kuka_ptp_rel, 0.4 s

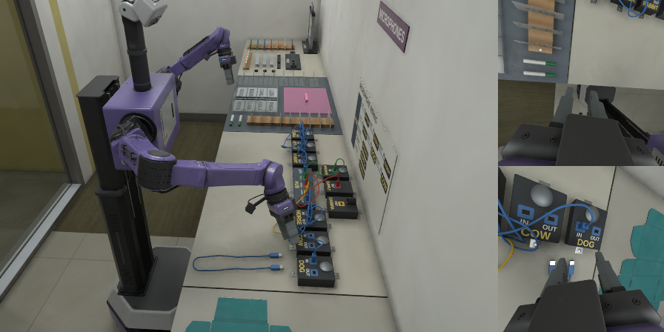R joints 117 61 49 100 -87 -79 41, 579 -407 114, 35 -32 -88, 35 -83 44, 50. L joints 132 117 83 119 -19 -148 67, 310 490 264, 20 -22 -96, -6 -98 21, 28. Torso joints 726. Base. Camera 505 -1312 951, -5 84 -54, 100 6 0

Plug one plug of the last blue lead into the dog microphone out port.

R: PTP_REL {A1 2.20, A2 7.89, A3 -1.48, A4 5.48, A5 -6.84, A6 7.33, A7 -33.68}
